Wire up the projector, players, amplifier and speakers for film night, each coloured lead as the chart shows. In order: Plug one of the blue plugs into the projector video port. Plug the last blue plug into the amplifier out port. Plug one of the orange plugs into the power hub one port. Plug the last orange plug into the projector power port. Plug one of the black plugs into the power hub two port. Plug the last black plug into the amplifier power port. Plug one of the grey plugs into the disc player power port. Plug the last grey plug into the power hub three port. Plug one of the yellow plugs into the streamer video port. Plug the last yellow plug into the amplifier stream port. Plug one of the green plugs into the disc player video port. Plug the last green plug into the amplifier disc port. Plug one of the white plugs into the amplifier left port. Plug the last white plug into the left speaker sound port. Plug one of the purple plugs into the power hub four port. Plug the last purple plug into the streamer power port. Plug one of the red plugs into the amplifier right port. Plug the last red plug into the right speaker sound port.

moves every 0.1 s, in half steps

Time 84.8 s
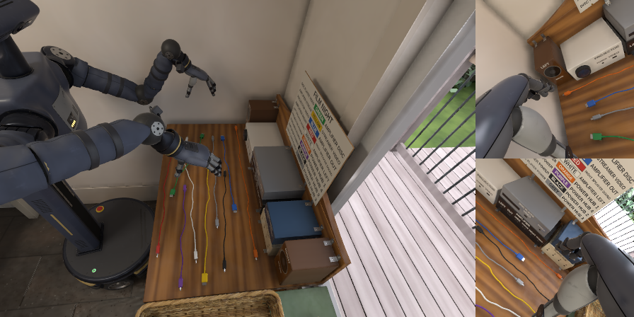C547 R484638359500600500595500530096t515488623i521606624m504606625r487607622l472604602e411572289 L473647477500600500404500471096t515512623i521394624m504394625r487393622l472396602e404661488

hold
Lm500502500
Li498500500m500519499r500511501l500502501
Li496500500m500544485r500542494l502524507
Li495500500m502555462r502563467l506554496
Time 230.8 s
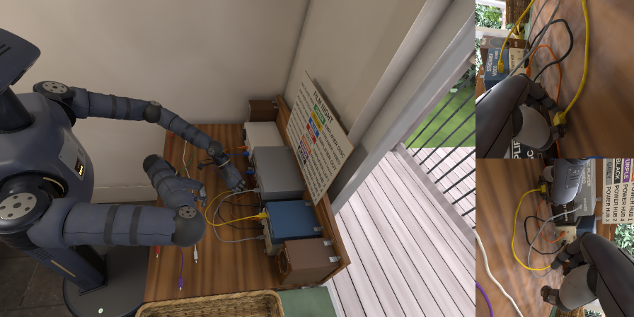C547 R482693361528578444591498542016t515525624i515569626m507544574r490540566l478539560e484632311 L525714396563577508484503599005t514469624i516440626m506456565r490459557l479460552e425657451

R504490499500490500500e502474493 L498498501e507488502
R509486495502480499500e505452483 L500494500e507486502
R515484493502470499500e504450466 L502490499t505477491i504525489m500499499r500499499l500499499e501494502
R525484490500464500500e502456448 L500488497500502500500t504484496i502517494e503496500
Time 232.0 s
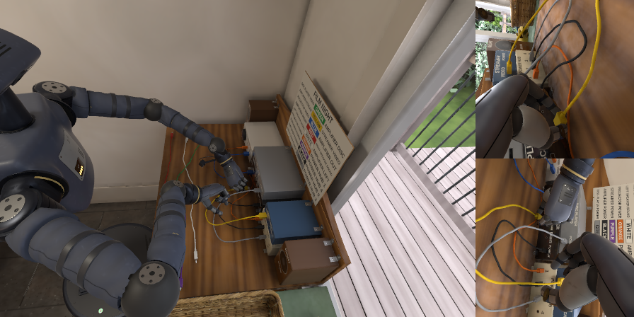C547 R507684355560577477539497592016t515525624i515569626m507544574r490540566l478539560e476614272 L527709395563577506487503599007t515470625i516440626m507455562r490457556l478458551e426654451

R560490486500462500500 L507496499499502498500
R558492487500462500500 L507496499
R557492488500462500500e475494459 L507496499
R551496487500462500500e481498469 L507496499502502499500
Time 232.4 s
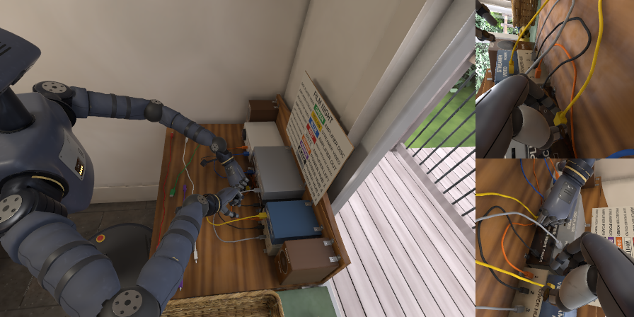C547 R520682353564577494512497599016t515525624i515569626m507544574r490540566l478539560e470612261 L528708395564577505488504599007t515470625i516440626m507455562r490457556l478458551e427654449

R548496490502462499500e489490486 L507496499
R538500493502464499500e497476502 L506498498
R530500496502470499500e504460518 L506498501t500486496
R526498500502480499500e508458527 L507498502
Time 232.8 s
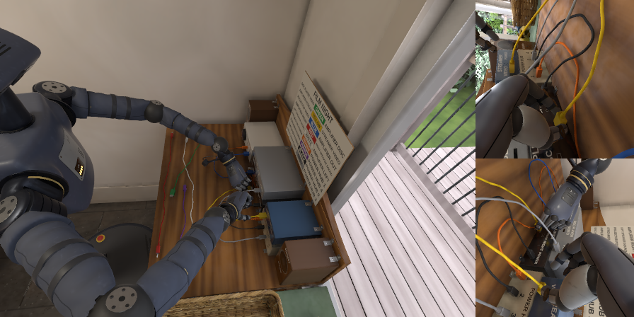C547 R528682352564576510489496599016t515525624i515569626m507544574r490540566l478539560e469607261 L530707395564576505489503599007t515470625i516440626m506455562r490457556l478458551e428654448

R521500501e510466528 L507500502500502500500
R512502498e506478521
Re503492510
Re500500500
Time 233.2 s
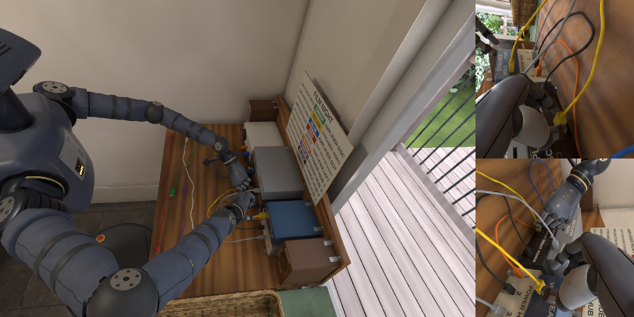C547 R530682352564576512487496599016t515525624i515569626m507544574r490540566l478539560e470602265 L531707395564576504490503599007t514470625i516440626m506455562r490457556l478458551e428654447

hold
R498500501
L501500502
L507496502500500503500
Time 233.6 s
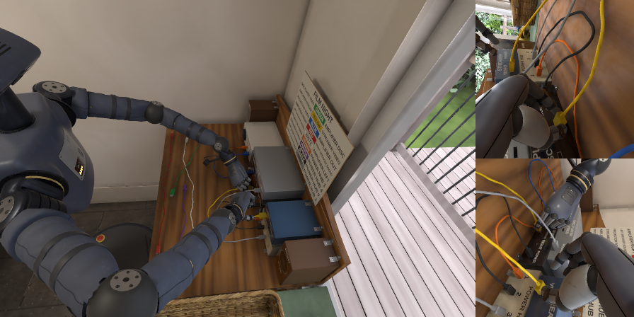C547 R530682352564576511487496599016t515525624i515569626m507544574r490540566l478539560e470603265 L531707395564577504490503599007t514470625i516440626m506455562r490457556l478458551e428654447

L513494500498500507500
L514494502
L513498500
L510500503
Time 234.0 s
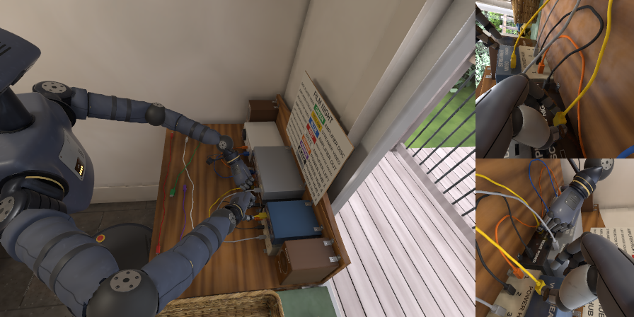C547 R530682352564576511487496599016t515525624i515569626m507544574r490540566l478539560e470603265 L534707395562578503490504599007t514470625i516440626m506455562r490457556l478458551e430653443

L506500501
L508500504
L511500504t502483495i502517494
Lt502481494i503519493
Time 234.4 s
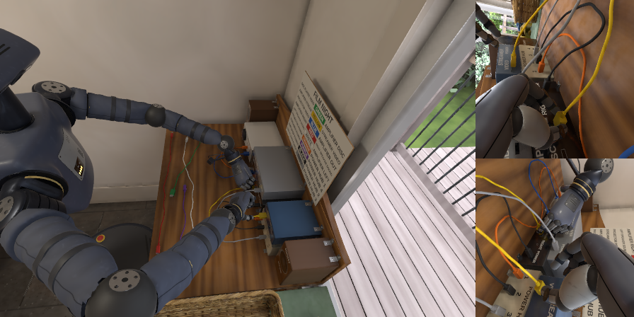C547 R530682352564576511487496599016t515525624i515569626m507544574r490540566l478539560e470603265 L534707395562579503490504599007t516470625i516440626m507455562r490457556l478458551e431653441

Lt502478492i504521492
Lt501475491i504524490
Lt502473489i503527488
Lt502473489i501528487
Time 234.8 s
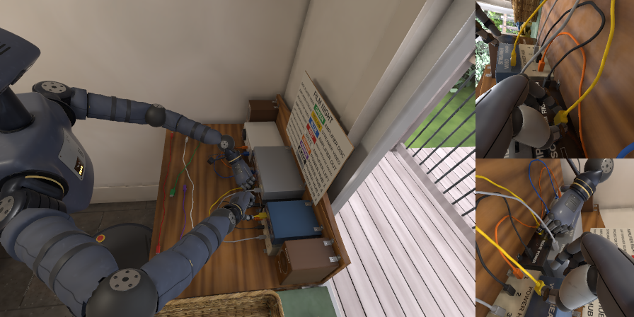C547 R530682352564576511487496599016t515525624i515569626m507544574r490540566l478539560e470603265 L535707396562579503490504599006t516468624i518440626m506455562r490457556l478458551e431653441

Lt503469487i502532484
L507500502t504465483i506536480
L511500504t504464483i507537480
L512500503
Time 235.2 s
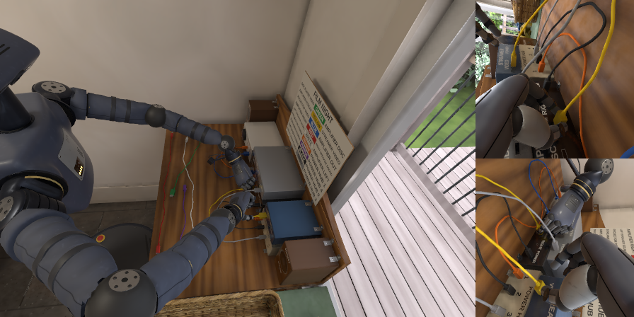C547 R530682352564576511487496599016t515525624i515569626m507544574r490540566l478539560e470603265 L535707395562579503490504599006t517468624i516440626m506455562r490457556l478458551e432653440

L515500503i507537479
L517500505
L517500509
Lt499464483
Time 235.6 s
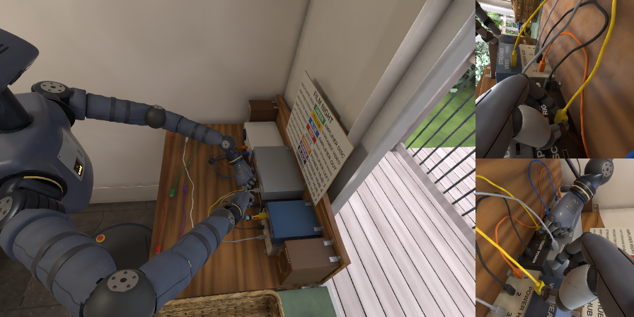C547 R529682352564576511487496599016t515525624i515569626m507544574r490540566l478539560e470603265 L536706395561579503490504599005t519468624i516440626m506455562r490457556l478458551e432653438

Lt501465483i507538479
hold
hold
L515502509
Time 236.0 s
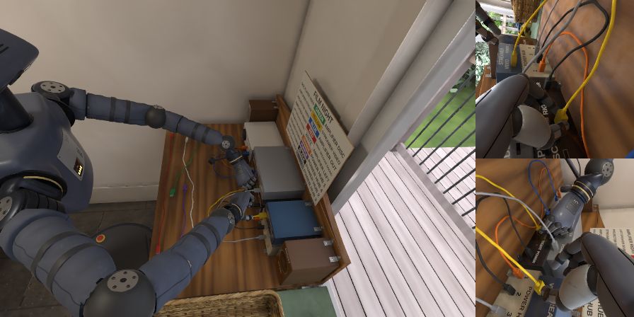C547 R529682352564576511487496599016t515525624i515569626m507544574r490540566l478539560e470603265 L536706395561579503490504599005t519467624i516440626m506455562r490457556l478458551e432653438

L516502510
hold
L517502512
hold
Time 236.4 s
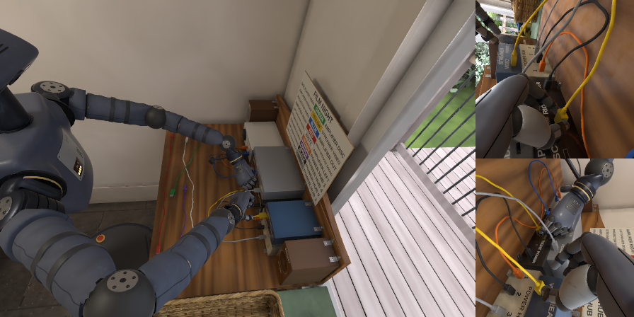C547 R529682352564576511487496599016t515525624i515569626m507544574r490540566l478539560e470603265 L536706395561579503491504599005t520467624i516439626m506455562r490457556l478458551e433653437

hold
hold
L514502512500504497500
L514502514500510497500
L512502516502512499500
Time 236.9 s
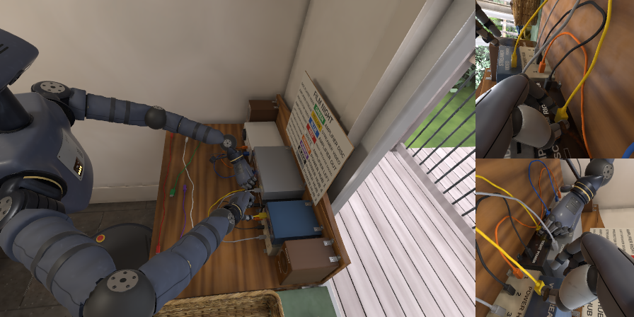C547 R529682352564576511487496599016t515525624i515569626m507544574r490540566l478539560e470603265 L536706395562579500495504600004t521466623i516438626m506455562r490457556l478458551e433653436

L511502514502510499500
L512502511500506497500
R504502502
hold
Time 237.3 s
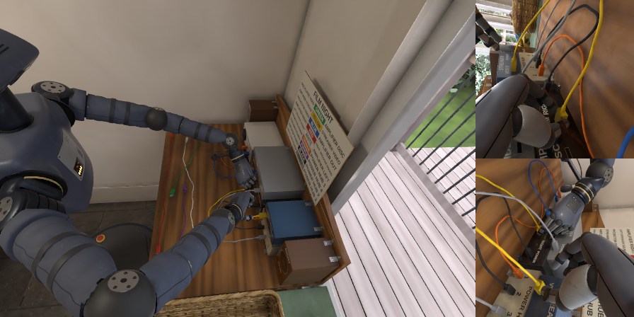C547 R529682352564576511487496599016t515525624i515569626m507544574r490540566l478539560e470603265 L536706396562579497501504600004t521465623i516438627m506455562r490457556l478458551e434653434

hold
L510502510500496500500
L508502507500492500500
L505502506500490497500
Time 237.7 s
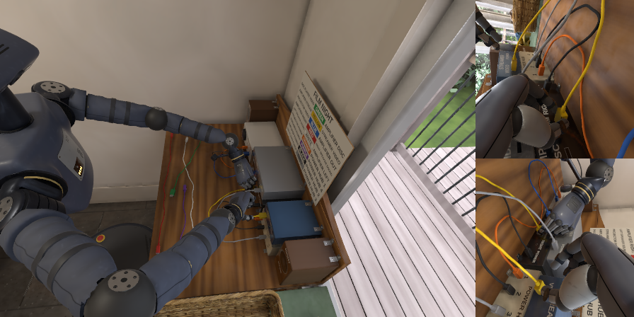C547 R530682352564576512487496599016t515525624i515569626m507544574r490540566l478539560e470602265 L536706396561579498499504600004t521465623i516438627m506455562r490457556l478458551e434653435

L504502505500492497500
hold
L505502506
hold
hold
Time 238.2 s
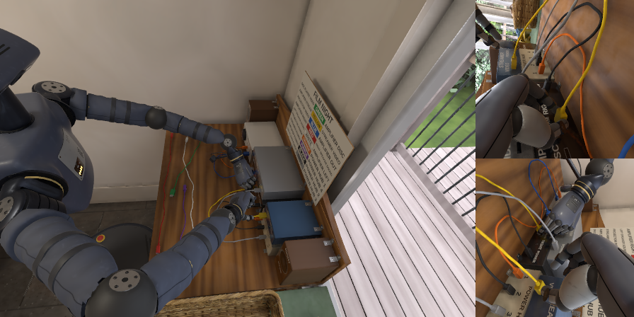C547 R530682352564576512487496599016t515525624i515569626m507544574r490540566l478539560e470602265 L536706396562578500496504600004t520465623i516438627m506455562r490457556l478458551e433653437

Lt499470487i507539480
L505502509t499474489i507536483
Lt499476490i506533484
L506502511t499477491i506531486
Lt499479492i506530487
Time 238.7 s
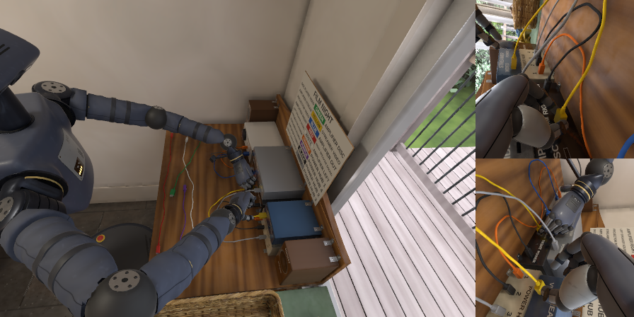C547 R530682352564576512487496599016t515525624i515569626m507544574r490540566l478539560e470602265 L536706396562578499496504600004t519466623i515438626m507455562r490457556l478458551e432653437

Lt499480493i506529488
hold
Lt499480493i505528489
L505502509t499485495i504521493
L502500506t500495498i501507498
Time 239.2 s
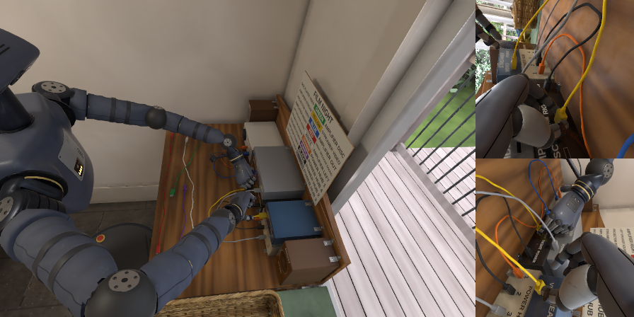C547 R530682352564576512487496599016t515525624i515569626m507544574r490540566l478539560e470602265 L535706396562578499496504600005t519466624i516438627m507455562r490457556l478458551e432653438

L500500500t500501500i499500500
Lt500502500i498498500
Lt500503500i499497499
Lt500504500i499497499
